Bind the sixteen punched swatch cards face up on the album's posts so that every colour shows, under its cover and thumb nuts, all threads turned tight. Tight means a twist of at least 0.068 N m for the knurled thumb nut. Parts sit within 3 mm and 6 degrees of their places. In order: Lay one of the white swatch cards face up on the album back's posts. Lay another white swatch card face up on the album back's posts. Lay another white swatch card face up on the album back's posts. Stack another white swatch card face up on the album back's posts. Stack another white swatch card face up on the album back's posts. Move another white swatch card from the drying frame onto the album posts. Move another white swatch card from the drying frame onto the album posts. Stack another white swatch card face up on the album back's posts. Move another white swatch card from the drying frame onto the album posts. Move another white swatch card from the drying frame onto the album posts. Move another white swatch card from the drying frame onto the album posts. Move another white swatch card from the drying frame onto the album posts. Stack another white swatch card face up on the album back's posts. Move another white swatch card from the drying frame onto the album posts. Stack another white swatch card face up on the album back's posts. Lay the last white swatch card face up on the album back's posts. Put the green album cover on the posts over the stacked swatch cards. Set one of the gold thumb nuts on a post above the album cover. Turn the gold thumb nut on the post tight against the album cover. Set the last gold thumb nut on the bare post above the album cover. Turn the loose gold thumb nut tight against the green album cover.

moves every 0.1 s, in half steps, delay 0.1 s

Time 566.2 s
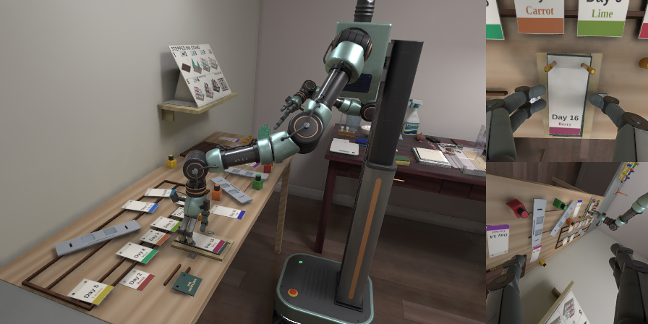C522 R547584603441550436513428432126t500425646i512574647m488574647e658572627 L472639452500600499537501593064t500542642i512461641m488461641e547557464

Lt500500499
hold
Lt500499499
L502494501499498502500t500497497i500504494m500505494
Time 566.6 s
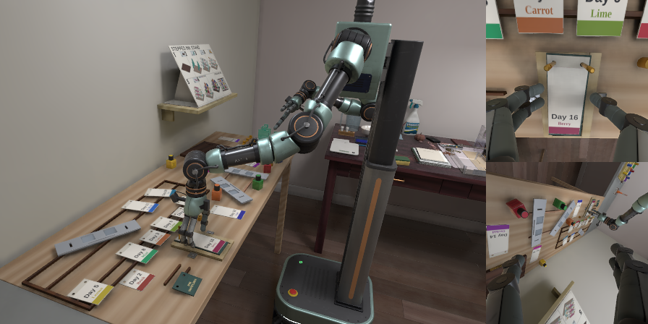C522 R547584603441550436513428432126t500425646i512574647m488574647e658572627 L472639452500600500537500593067t500543642i512459643m488458643e547556463

L502476501499488512500t500495495i500503497m500503497
L503454503500478523500t500492498i500505500m500505500
L510436517502474530500t500500499i500501497m500501497
L515432535501474532500t500498498i500501499m500501499
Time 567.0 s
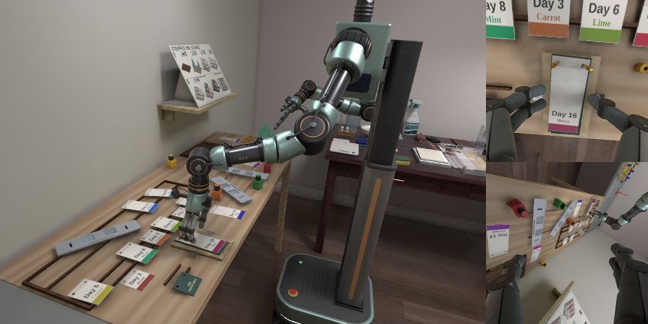C522 R547584603441550436513428432126t500425646i512574647m488574647e659572627 L472633452489599499527504596056t500536639i512463641m488463640e557553453

L518450561504474530500t500492500i500507498m500507498
L518470582506474531500t500502500i500500498m500500498
L520488591508474531500t500501500i500500499m500501499
L520498589510476530500t500495497i500504498m500504498
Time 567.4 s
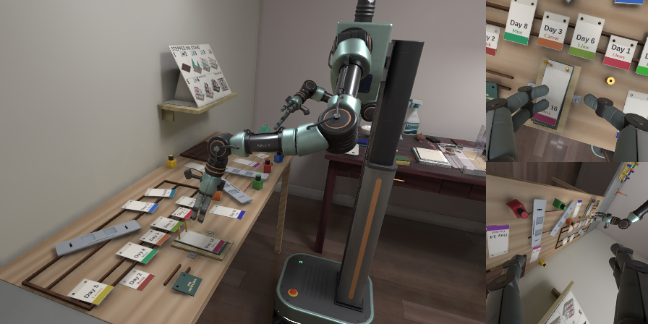C522 R548584603441550436513428432126t500425646i512574647m488574647e658572627 L475624465468595497507506600051t500535638i512466638m488466637e568548445

L519500578509480526500t500501499i500499500m500499500
L517498565507484521500t500503498i500497499m500497499
L508498536m500496500
L502500513501496502500t500503499
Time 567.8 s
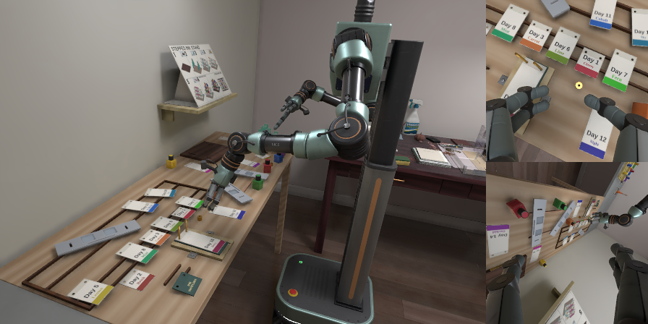C522 R548584603441550436513428432126t500425646i512574647m488574647e658572627 L478624480453588496494501600053t500535636i512465637m488465636e576555450

Li500499500
L500498500500500500500
B500500499
B500497493
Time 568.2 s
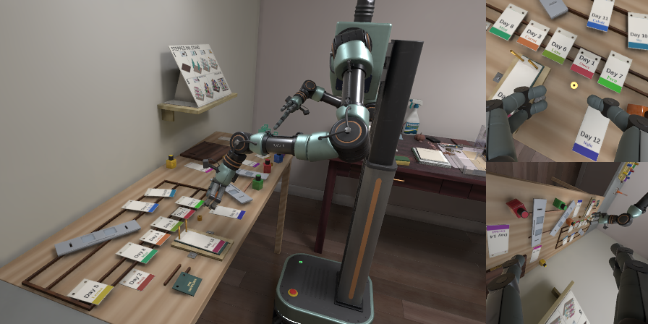C522 R547584603441550436513428432126t500425646i512574647m488574647e658572627 L477624480453588496493500600056t500537635i512463637m488464636e575556450

B500491480
B500484466
B500478452
L504496507 B499473442
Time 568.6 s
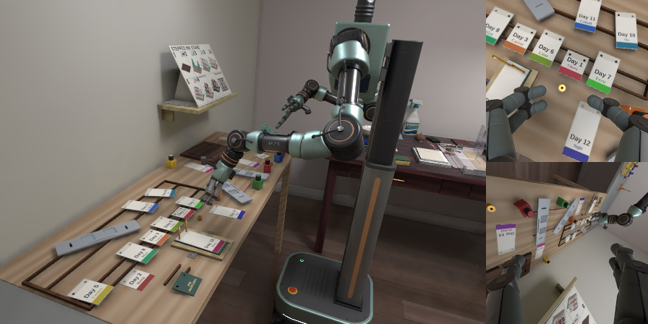C522 R552583611437550441509428431126t500425646i512574647m488574647e666572630 L474625494453588500500500600056t500537635i512463637m488464636e568556459

B499468432
B499466425
B499465423
B498465422
